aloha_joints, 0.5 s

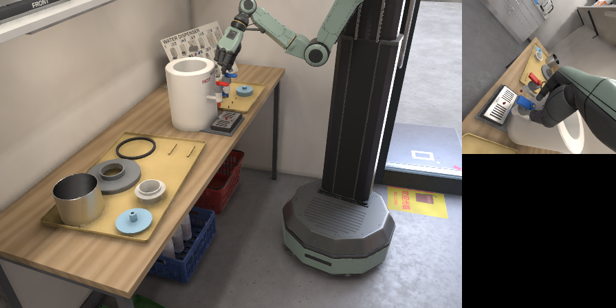R joints 79 17 109 37 -102 -72, 301 -477 1050, 5 -26 -97, 100 7 3, 15, tips 19 32 148, 20 80 150, 8 52 89, -13 49 79. Torso joints 772. Base. Camera 1676 371 1683, -71 -44 -55, -50 86 -4
[1.375, 0.291, 1.894, 0.652, -1.773, -1.257, 0.13, 0.019, 0.032, 0.148, 0.020, 0.080, 0.150, 0.008, 0.052, 0.089, -0.013, 0.049, 0.079, 0.772, 0.000, 0.000, 0.000]

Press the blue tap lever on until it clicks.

[1.376, 0.308, 1.887, 0.668, -1.809, -1.309, 0.13, 0.019, 0.032, 0.148, 0.020, 0.080, 0.150, 0.008, 0.052, 0.089, -0.013, 0.049, 0.079, 0.772, 0.000, 0.000, 0.000]
